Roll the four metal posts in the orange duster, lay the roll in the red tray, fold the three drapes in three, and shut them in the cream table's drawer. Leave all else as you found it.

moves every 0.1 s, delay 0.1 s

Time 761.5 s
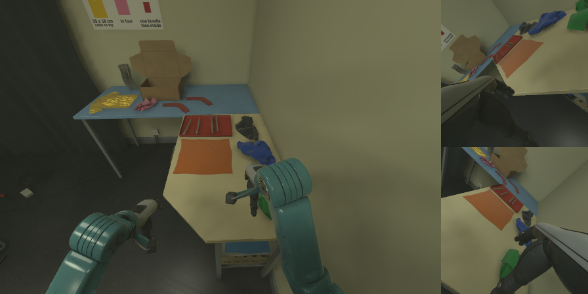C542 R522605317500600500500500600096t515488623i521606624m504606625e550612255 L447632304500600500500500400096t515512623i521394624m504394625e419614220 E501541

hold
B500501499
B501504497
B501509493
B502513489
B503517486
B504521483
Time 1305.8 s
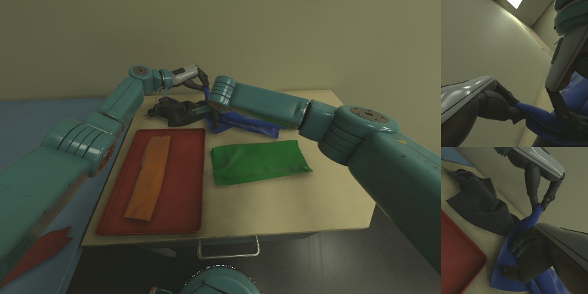C552 R493606363498600500487500599030t515525624i521570625m504569625e560556301 L484587389558576530436565458000t514457625i522451625m505450627e432563297 E500552

Rm500501501
hold
R501504499499500500500
hold
Rm500502502
L499501500
L497503498499500500500
L495506497498501501500
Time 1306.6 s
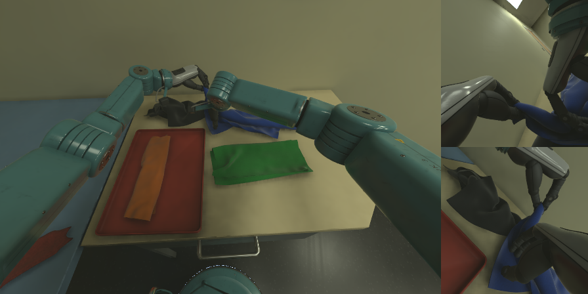C552 R493606363499600498486502599030t515524624i521570625m504569625e560556301 L484587388558576530436564458000t514457625i522451625m505450627e432564297 E500552

L494509496498501501500
Rm500503502 L494508495498501501500
L494508495498501501500
L495506496498501500500
L497504498499501500500
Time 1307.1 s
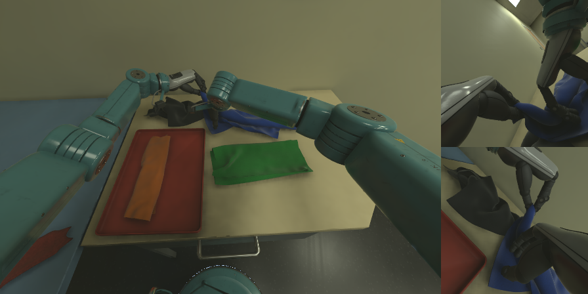C552 R493606363499600498486502599030t515524624i521570625m504569625e560556301 L481591386557578526435562456000t514457625i522451625m505449627e429566295 E500552

hold
L500500501
hold
Rm500504501
hold
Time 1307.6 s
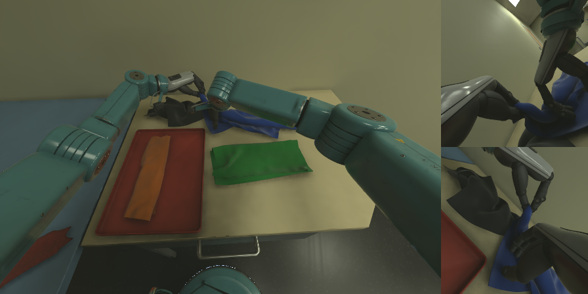C552 R493606363499600498486502599030t515524624i521570625m504569625e560556301 L481591386557578525434562456000t514457625i522451625m505449627e429566296 E500552

hold
hold
R500505500
Rm500504502
hold
hold
Rm500504503
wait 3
Rt500504500i500497500m500498501
R500505500t500505500i500496500m500495500
R500505501t500505500i500496500
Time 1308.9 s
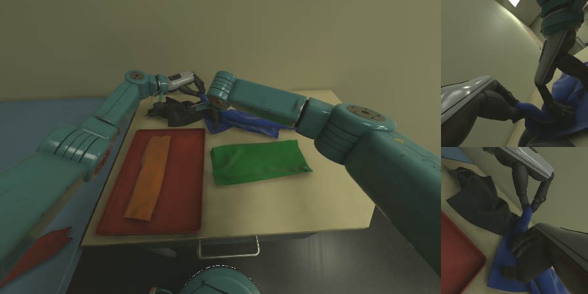C552 R493606364499600498486501599026t515527624i521568625m504567625e559556301 L481591386557578525434562456000t514457625i522451625m505449627e429566296 E500552

R500505501t500505500i500496500m500495500
R501505501t500504500i500496500m500496501
R501505501t500504500i500496500m500496501
R500505501t500505500i500496500m500496501
R500505501t500505500i500496500m500496501
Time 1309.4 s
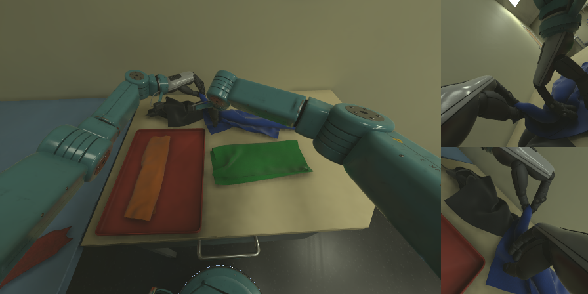C552 R493606365499600498486502599013t515532625i521562625m504558625e559556301 L481591386557578525434562457000t514457625i522451625m505449627e429566296 E500552

R500505501t500506500i500496500m500496501
R501505501t500506499i500495500m500496500
R501505501t500506499i500495500m500496500
R500505502t501506500i500495500m500496501
Ri500495500m500496501
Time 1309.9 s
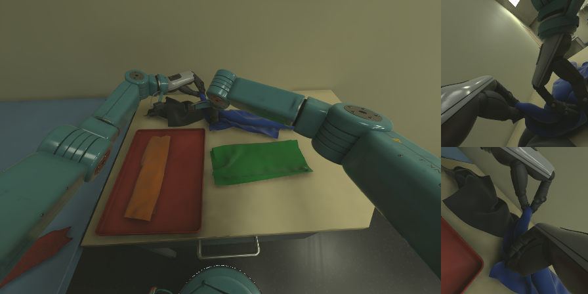C552 R493606366499600498486502599000t515539624i521555625m504552625e558555301 L481591386557578525434562456000t514457625i522451625m505449627e429566296 E500552

Rt501504500i500495500m500496501
Rt500507499i500495499m500496500
Ri500494499m500501500
Rt501505498i500498499m500499499
Rt502515495i499492497m500495498
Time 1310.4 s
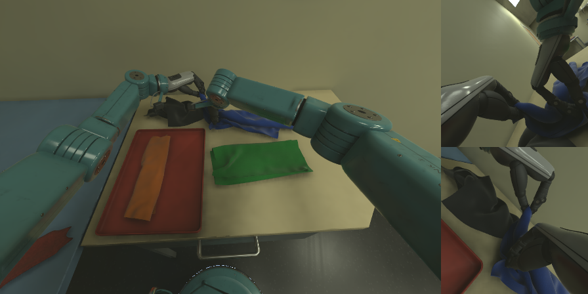C552 R493606366499600498486502599000t515541625i521551626m504550625e558555301 L481591386557578525434562456000t514457625i522451625m505449627e429566296 E500552

R501505500t503524489i498486493m501491496
Rt504529487i498485492m501490495
hold
Rm500492496
Rt506526488
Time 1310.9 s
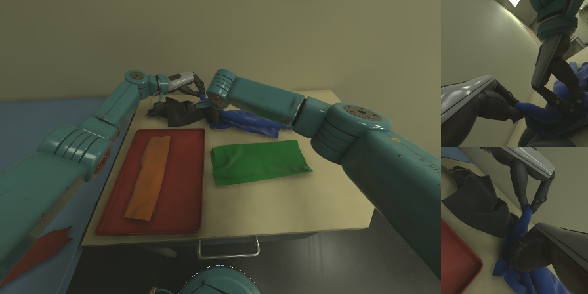C552 R493606366499600498486502599000t513544624i522547624m504548625e558555301 L481591386557578525434562456000t514457625i522451625m505449627e429566296 E500552

hold
Ri497486493
hold
R501501499501500500500 L500498500
R501497498503499500500i497486493 L500496499500499500500
R502491498504498500500 L500492498
R503485498506497500500 L500489498500498500500
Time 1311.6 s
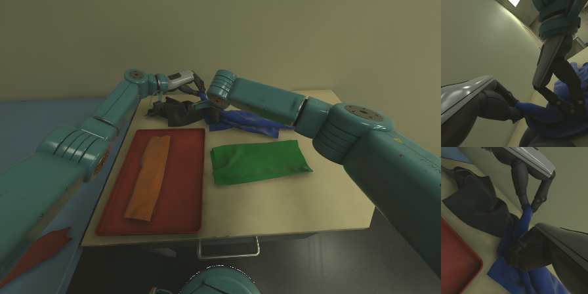C552 R494605365499600501485499599000t513545624i522548625m504548625e560555301 L481589385556578526435562456000t514457625i522451625m505449627e427567294 E500552

R504483497507496501500 L500488498500498500500
R505484497506496501500 L501489497500498500500
R506485497506496501500 L500489495500497501500
R507486496506495501500 L499489494500497501500
R509487495506494501500t503507498i499497499m500499499 L498489493499496501500
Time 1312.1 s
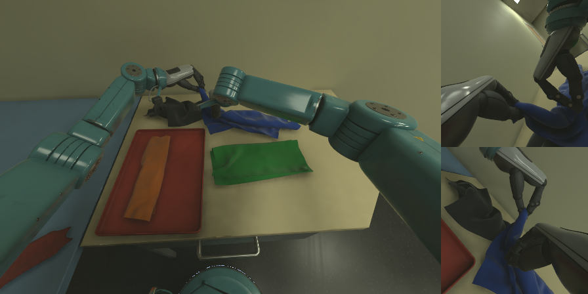C552 R496596364497599513477487597000t513545624i522548625m504548625e569554301 L481583383554579529436561452000t514457625i522451625m505450627e422569292 E500552

R510487495506494501500 L499489493499496501500
R510487495506494502500 L500489493500496502500
R510487495506494502500t502506498i499497498m501499499 L500490493500496502500
R511488495506494502500t502503499i499498499m501500499e522495495 L499489493500496501500
R510488496505495502500t501500499i499500500m500501500 L499490493500496501500e486495497
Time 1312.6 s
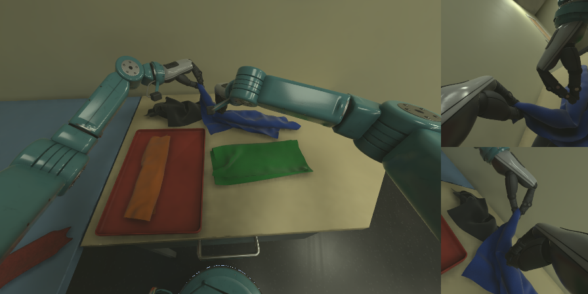C552 R501590362492597523468476592000t514544624i522550625m504550625e581552299 L480578380550581532438558447000t514457625i522451625m505450627e414570289 E500552

R508490497504496502500t501502499i500499500 L499492495500497501500e488495498
R506493497503497501500m499499500 L500494496500498501500e493497499
R504497499502498501500t501503499i500498499m500499500 L500497498
L500498499500499500500
L499500500
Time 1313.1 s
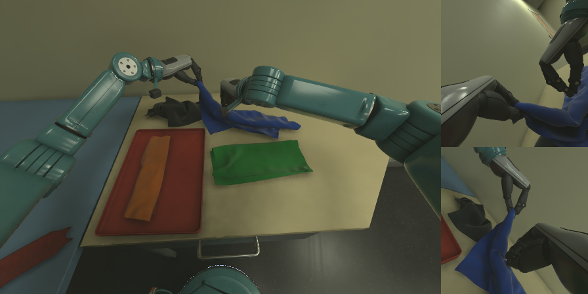C552 R504585361488595529464469588000t514543624i522551625m504550625e587552297 L480575378547582534440558445000t514457625i522451625m505450627e411568288 E500552

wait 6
Ri500499500
hold
hold
Rt501502499
hold
hold
Rm500499499
hold
R498502498499503499500t501499500i500502500m500502500 L500501502500501500500
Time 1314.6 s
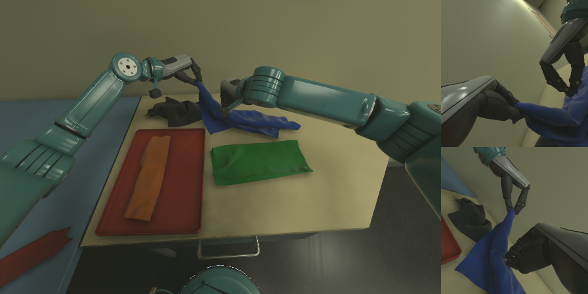C552 R504586361488595528464469588000t514542624i522551626m504550625e587552297 L480575378547582534440558444000t514457625i522451625m505450627e411569288 E500552

R495504495499507499500t500492500i501511501m500509500 L500502504500503500500
R492506492499511500500t500486500i501512500m500510500 L499504506500505500500
R491506491499513500500t500487500i500514500m500512500 L499505507500507500500
R490506491498514499500i499507499 L499505507500507499500
R490508492498514499500 L500504506500507499500
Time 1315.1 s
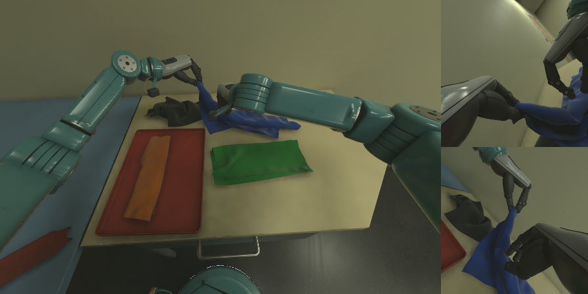C552 R501588357493596528479471593017t514530624i523564626m504561625e578554299 L479576380550581529436558450000t514457625i522451625m505450627e416567291 E500552

R490510495498513499500t501499500i499500500 L499504506500506499500
R491511500498512500500 L500503505500505499500
R491512503498511500500 L500503504500505499500
R491513503497511500500t501501501i500499500 L499503504500505499500
R491513503497511500500 L499504504500505499500
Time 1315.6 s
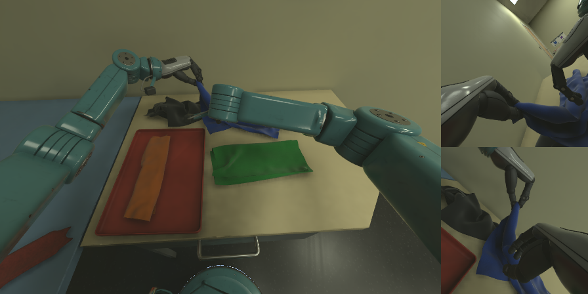C552 R496594356500597524501476597021t515528624i521565626m504564625e566558300 L479578383555580524432559457000t514457625i522451625m505449627e423563295 E500552

R492513503498511501500e478502500 L500503503501505499500
R493511503499509501500 L500503503500504499500
R495508502499507500500 L500502502500503499500
R497505501499504500500
L500501500500501500500
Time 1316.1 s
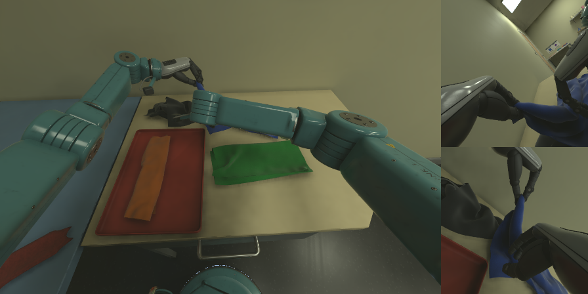C552 R493600357503598520517479596020t515529625i521564626m504564625e557559300 L479580384558579520431561462000t513457625i522451625m505449627e429558298 E500552

hold
hold
R500502502499500500500
R500503505497500501500
R501505505496500501500
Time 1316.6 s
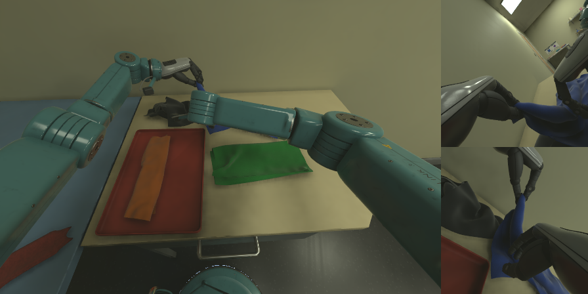C552 R493601358503598518518481597020t515529625i521564626m504564625e556559300 L479580384558579520430561462000t513457625i522451625m505449627e429557298 E500552

R501506504496500501500
R500507502496500501500
R500507501496500501500
R500507501495500501500
R500507501495499501500
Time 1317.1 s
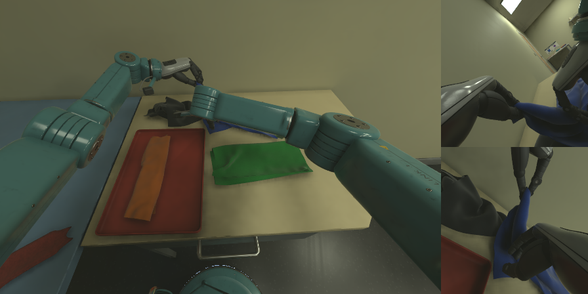C552 R493604359501599511518489598020t515529625i521564626m504564625e555560299 L479580384558579520430561462000t513457625i522451625m505449627e429557298 E500552

R500507501496500501500
R501506500497500501500
R500503500498500500500
hold
L500500501
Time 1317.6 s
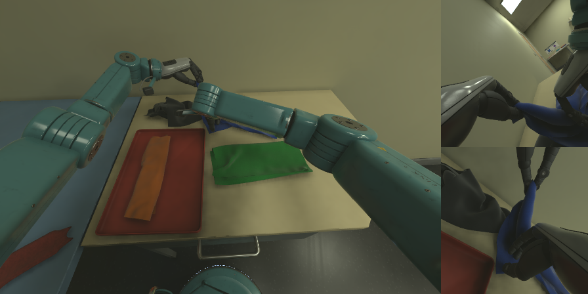C552 R493606359500600505518495598019t515530625i521564626m504564625e554560299 L479580384558579520430561462000t513457625i522451625m505449627e429557298 E500552

hold
hold
Rt500499500m501501501
Rt500496500i500503500m501504501
R501502502t500489500i500509500m501511501
R501502503499500500500t500481500i500514500m500518500
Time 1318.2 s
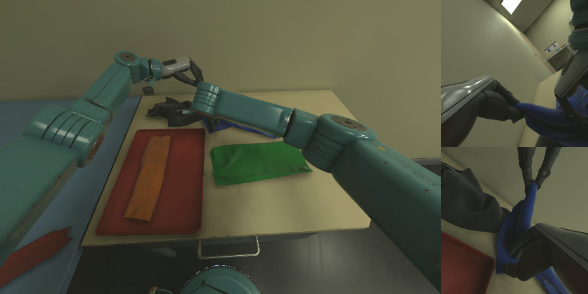C552 R493606359500600505518495598022t515529624i521565626m505566626e554560299 L479580384558579520430561462000t513457625i522451625m505449627e430557298 E500552

R501502503t500477499i500515500m500521499
R501502503499500500500t501479498m499510499
R501502503499500500500t501484498m499502499
R501502503m500497500
R501501503t500508501i499494499m500499500
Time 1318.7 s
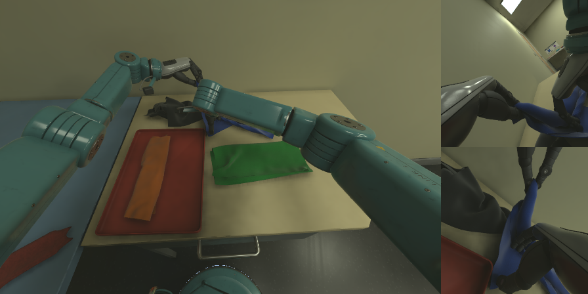C552 R493607361500600503518497598064t516503622i521582626m504583625e554560299 L479580384558579520430561462000t513457625i522451625m505449627e430557298 E500552

R500501503500500500500t500522501i499488499m500497500
R501501503t501532498i499482497m500494499
R501502503499500500500t501528497m500493499
R501502503t501516497i500491498m500492499
R500500503t500503500i500496500m500493500
